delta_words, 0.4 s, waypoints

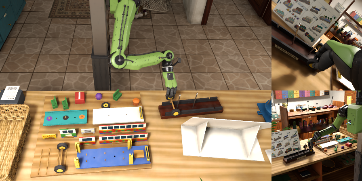R 251 1071 1026, 3 100 -8, 19 -9 -98, 10, tips 15 33 125, 21 58 126, 4 58 125, -12 52 122. Base. Camera 1172, 3 72 70, 100 -4 0

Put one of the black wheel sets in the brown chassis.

R down 3 tipaway 0 close 10t502520493i499487496m501492496r500501500 B500500500
